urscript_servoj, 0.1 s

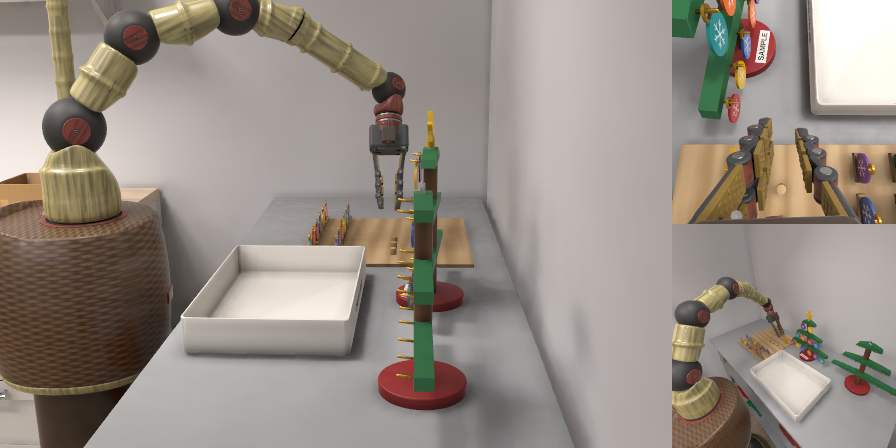R joints -18 37 30 57 -28 73 127, 707 86 1001, -7 -49 -87, -99 13 1, 24. Torso joints 273. Base. Camera 472 -1615 1410, 6 96 -26, 100 -7 -3
servoj([-0.3061, 0.6373, 0.5186, 0.9887, -0.4837, 1.2696, 2.2210])
rq_move(208)
set_torso([0.273])
set_base([0.000, 0.000, 0.0000])

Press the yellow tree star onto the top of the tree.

servoj([-0.3255, 0.8261, 0.4270, 0.8133, -0.4714, 1.3641, 2.2373])
set_base([0.000, 0.000, 0.0002])
